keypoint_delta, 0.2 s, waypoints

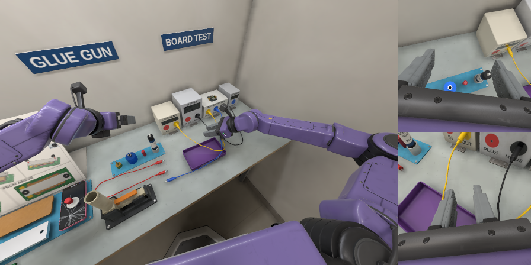R 42 470 430, -74 60 29, 37 0 93, 30. L -292 326 349, -6 67 74, 100 0 9, 94. Base. Head -13 48. Camera 1333, 0 74 67, 100 0 0

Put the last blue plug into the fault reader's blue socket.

R467501462501503456480503461 L500500500 B500500500
